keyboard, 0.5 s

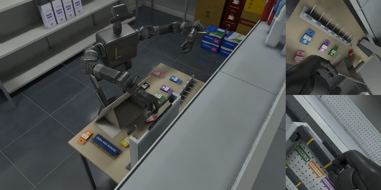R 49 930 793, 22 95 -22, 89 -29 -36, 2, tips 20 51 119, 23 71 125, 3 65 124, -9 33 67, -19 34 61. L 292 938 1390, -74 -3 -68, -7 -99 12, 26, tips 15 -26 124, 23 -67 125, 6 -67 125, -10 -40 66, -22 -39 60. Base. Camera 1279, 0 71 70, 100 0 0

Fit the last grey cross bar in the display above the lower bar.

R> d6 s2 q3 x2 L> a1 w1 x1
